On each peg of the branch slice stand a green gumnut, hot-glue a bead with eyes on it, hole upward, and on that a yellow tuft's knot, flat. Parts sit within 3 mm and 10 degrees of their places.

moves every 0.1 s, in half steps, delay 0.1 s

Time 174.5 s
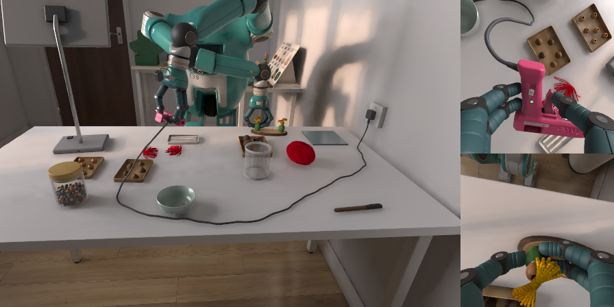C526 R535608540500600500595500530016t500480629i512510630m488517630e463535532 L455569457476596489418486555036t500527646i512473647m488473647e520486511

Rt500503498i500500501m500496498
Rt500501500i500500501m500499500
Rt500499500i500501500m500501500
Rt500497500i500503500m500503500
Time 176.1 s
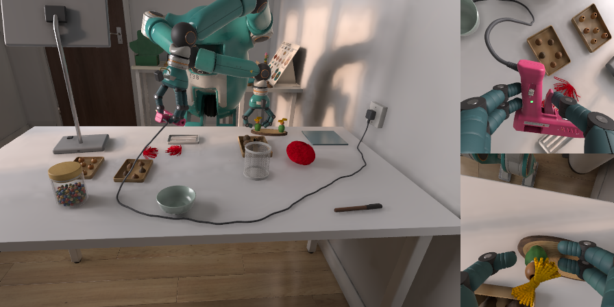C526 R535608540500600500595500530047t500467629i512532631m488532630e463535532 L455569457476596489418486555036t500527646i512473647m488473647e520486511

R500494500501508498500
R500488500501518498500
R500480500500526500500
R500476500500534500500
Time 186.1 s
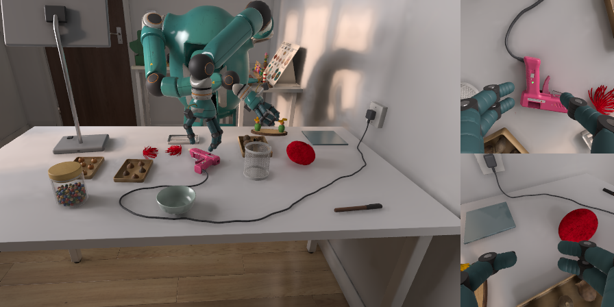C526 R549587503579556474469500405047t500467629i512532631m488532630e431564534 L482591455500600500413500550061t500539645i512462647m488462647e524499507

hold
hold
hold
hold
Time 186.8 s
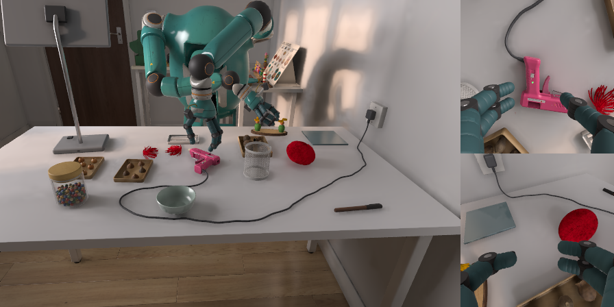C526 R549587503579556474469500405047t500467629i512532631m488532630e431564534 L482591455500600500413500550061t500539645i512462647m488462647e524499507

done
